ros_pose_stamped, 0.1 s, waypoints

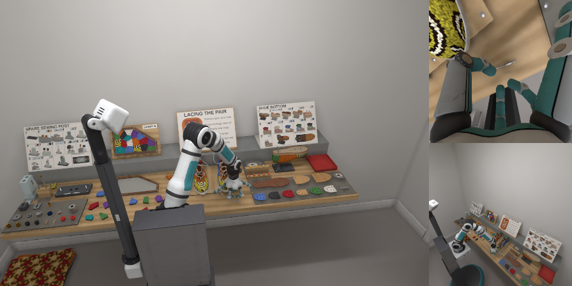R 407 -318 50, 6 -2 -100, -100 -5 -6, 30, tips 0 -26 133, 113 -36 129, 13 17 133, -13 17 133, -111 -36 131. Base. Camera -838 -131 1203, 85 -6 -53, -10 -99 -5
pose: {position: {x: 0.4074, y: -0.3184, z: 0.0497}, orientation: {x: -0.723, y: 0.690, z: -0.027, w: 0.013}}
gripper: {position: 0.0296}
thumb: {thumb_x: 0.0000, thumb_y: -0.0258, thumb_z: 0.1329}
index: {index_x: 0.1126, index_y: -0.0364, index_z: 0.1291}
middle: {middle_x: 0.0128, middle_y: 0.0170, middle_z: 0.1333}
ring: {ring_x: -0.0125, ring_y: 0.0171, ring_z: 0.1333}
little: {little_x: -0.1110, little_y: -0.0361, little_z: 0.1309}
base: {forward: 0.0000, left: 0.0000, turn_left: 0.000}

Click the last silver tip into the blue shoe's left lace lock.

pose: {position: {x: 0.4081, y: -0.3204, z: 0.0434}, orientation: {x: -0.722, y: 0.691, z: -0.029, w: 0.013}}
gripper: {position: 0.0207}
thumb: {thumb_x: 0.0000, thumb_y: -0.0230, thumb_z: 0.1330}
index: {index_x: 0.1126, index_y: -0.0365, index_z: 0.1290}
middle: {middle_x: 0.0099, middle_y: 0.0134, middle_z: 0.1330}
ring: {ring_x: -0.0094, ring_y: 0.0135, ring_z: 0.1330}
little: {little_x: -0.1129, little_y: -0.0371, little_z: 0.1291}
